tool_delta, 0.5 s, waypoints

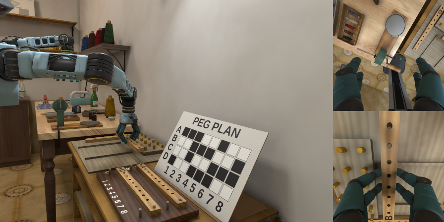R -173 312 1075, 0 100 0, -86 0 -51, 23, tips 19 -19 130, 19 21 131, -19 20 131, -19 -19 130. L -572 44 1339, 0 100 0, 84 0 -55, 112, tips 19 66 131, 19 -66 131, -19 -66 131, -19 66 131. Base. Camera 383, 1 15 99, 100 -4 0

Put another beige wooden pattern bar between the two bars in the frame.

R687543481500500502485t500522491i500466483m500466482r500532483 L500500500 B500500500
